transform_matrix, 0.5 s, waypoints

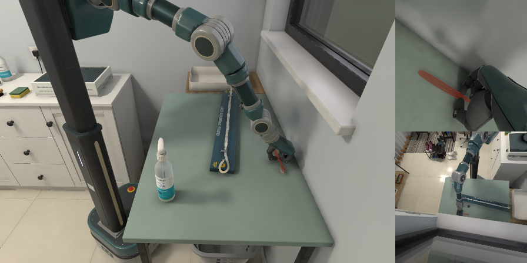R 256 -718 -2, -1 1 -100, 54 -84 -2, 1, tips 18 34 106, 19 56 107, 6 45 63, -10 42 57, -22 41 51. Base. Camera -494 -846 638, 67 46 -58, 56 -83 -1
matrix: 0.842 0.540 -0.012 0.256 0.540 -0.842 0.012 -0.718 -0.004 -0.017 -1.000 -0.002; gripper: 0.001; thumb: 0.018 0.034 0.106; index: 0.019 0.056 0.107; middle: 0.006 0.045 0.063; ring: -0.010 0.042 0.057; little: -0.022 0.041 0.051
base: 0.000 0.000 0.000

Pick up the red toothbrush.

matrix: 0.842 0.539 -0.011 0.257 0.539 -0.842 0.011 -0.717 -0.004 -0.015 -1.000 0.052; gripper: 0.000; thumb: 0.019 0.049 0.099; index: 0.021 0.043 0.099; ring: -0.010 0.044 0.056; little: -0.021 0.041 0.051
